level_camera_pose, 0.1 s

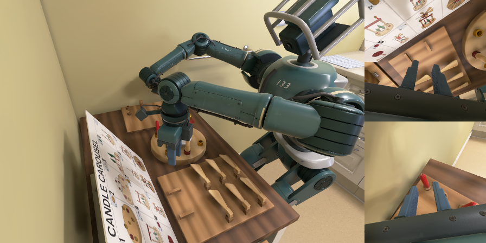R -80 482 1014, 31 66 68, 91 0 -42, 30. L -13 406 432, 0 100 0, 34 0 94, 28. Base. Camera 1388, 1 55 83, 100 -2 0
R480621504531566568591500458030 L497601358500600500534500594028 B500500500

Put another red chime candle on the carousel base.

R481622506531566568591500459030
